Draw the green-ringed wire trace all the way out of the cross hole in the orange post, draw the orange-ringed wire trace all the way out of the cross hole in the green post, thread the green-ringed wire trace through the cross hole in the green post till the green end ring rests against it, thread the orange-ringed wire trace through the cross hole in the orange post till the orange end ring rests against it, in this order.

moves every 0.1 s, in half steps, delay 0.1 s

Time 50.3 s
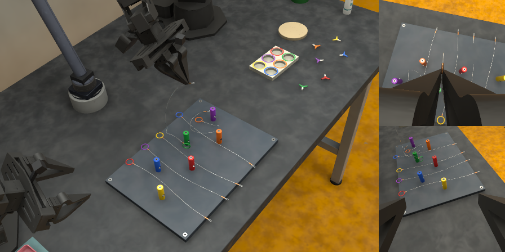C547 R439661361565557550558506419066 L484658421543586471445499416001

L512574491506498515500
L509576492506498515500
L502578492506498515500
L495578497507500516500
L488576500506500517500
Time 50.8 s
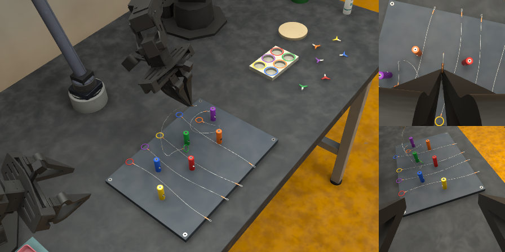C547 R439661361565557550558506419066 L485674419534591476445499416001

L483564506503500515500
L475548511501500514500
L469538522499500511500
L464530530498500508500
L459518536494504506500
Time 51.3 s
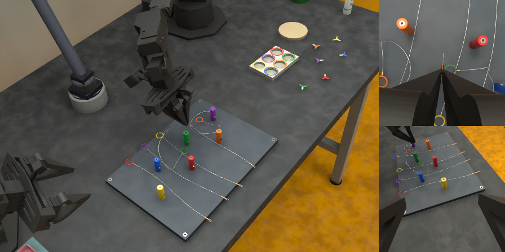C547 R439661361565557550558506419066 L481690421525595482445499416001

L457504535493508505500
L464500528492514502500
L473504519494518503500
L488512509496518503500
L501518503496516503500
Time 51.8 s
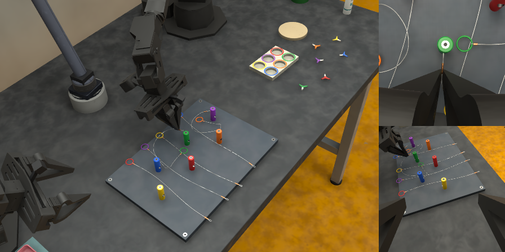C547 R439661361565557550558506419066 L475700428523596482441499419001

L504510497496512503500
L506502494496508503500
L506494494
hold
L505490496497502501500
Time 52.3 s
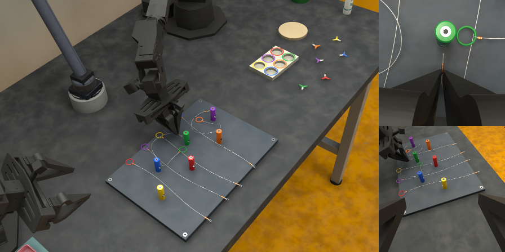C547 R439661361565557550558506419066 L474705429520596481434499425001

hold
hold
hold
hold
hold
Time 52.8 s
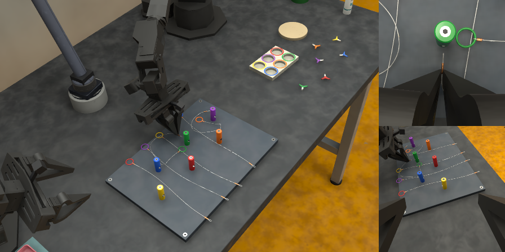C547 R439661361565557550558506419066 L474705429520596481434499425001

hold
hold
hold
hold
hold
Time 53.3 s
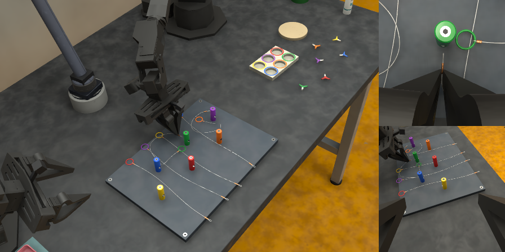C547 R439661361565557550558506419066 L474706429520596481434499425001

hold
hold
hold
hold
hold
